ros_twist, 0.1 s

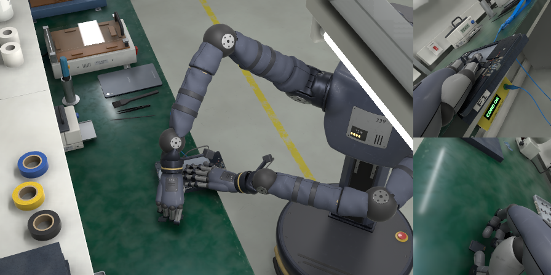R 571 -403 807, 3 1 -100, 91 42 4, 12, tips 18 28 106, 17 67 108, 6 43 74, -10 40 66, -21 39 59. L 408 -379 760, 3 -40 -92, -4 91 -40, 30, tips 55 -104 74, 27 -144 97, 4 -153 102, -18 -145 97, -40 -123 85. Camera 1495 156 2207, -63 -32 -71, -44 90 -1

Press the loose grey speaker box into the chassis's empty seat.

right_twist: {linear: {x: -0.002, y: -0.004, z: -0.013}, angular: {x: -0.01, y: -0.01, z: -0.09}}
right_gripper: {position: 0.013}
right_thumb: {thumb_x: 0.000, thumb_y: 0.000, thumb_z: 0.000}
right_index: {index_x: 0.000, index_y: 0.000, index_z: 0.000}
right_middle: {middle_x: 0.000, middle_y: 0.000, middle_z: 0.000}
right_ring: {ring_x: 0.000, ring_y: 0.000, ring_z: 0.000}
right_little: {little_x: 0.000, little_y: 0.000, little_z: 0.000}
left_twist: {linear: {x: 0.000, y: 0.000, z: 0.000}, angular: {x: 0.00, y: 0.00, z: 0.00}}
left_gripper: {position: 0.015}
left_thumb: {thumb_x: 0.000, thumb_y: 0.000, thumb_z: 0.000}
left_index: {index_x: 0.000, index_y: 0.000, index_z: 0.000}
left_middle: {middle_x: 0.000, middle_y: 0.000, middle_z: 0.000}
left_ring: {ring_x: 0.000, ring_y: 0.000, ring_z: 0.000}
left_little: {little_x: 0.000, little_y: 0.000, little_z: 0.000}
